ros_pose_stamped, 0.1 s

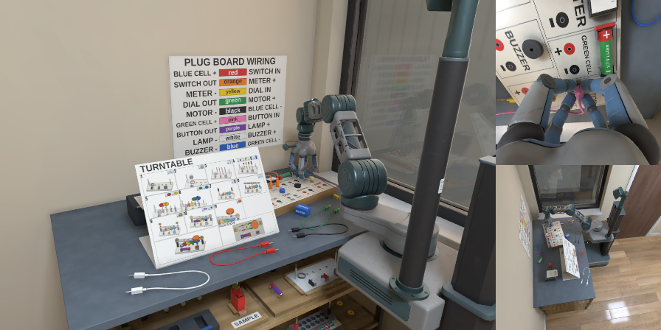R 673 -105 59, 0 0 -100, 66 -75 0, 21, tips 0 -18 157, 19 0 157, 0 21 157, -19 0 157. Base. Camera -468 866 610, 81 -49 -33, -51 -86 2
pose: {position: {x: 0.6727, y: -0.1054, z: 0.0593}, orientation: {x: 0.935, y: 0.354, z: 0.000, w: 0.001}}
gripper: {position: 0.0207}
thumb: {thumb_x: 0.0000, thumb_y: -0.0184, thumb_z: 0.1566}
index: {index_x: 0.0188, index_y: 0.0000, index_z: 0.1568}
middle: {middle_x: 0.0000, middle_y: 0.0213, middle_z: 0.1567}
ring: {ring_x: -0.0191, ring_y: 0.0000, ring_z: 0.1567}
base: {forward: 0.0000, left: 0.0000, turn_left: 0.000}

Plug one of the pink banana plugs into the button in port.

pose: {position: {x: 0.6731, y: -0.1051, z: 0.0613}, orientation: {x: 0.935, y: 0.354, z: 0.000, w: 0.001}}
gripper: {position: 0.0324}
thumb: {thumb_x: 0.0000, thumb_y: -0.0248, thumb_z: 0.1571}
index: {index_x: 0.0262, index_y: 0.0000, index_z: 0.1566}
middle: {middle_x: 0.0000, middle_y: 0.0253, middle_z: 0.1572}
ring: {ring_x: -0.0254, ring_y: 0.0000, ring_z: 0.1563}
base: {forward: -0.0001, left: 0.0000, turn_left: 0.000}
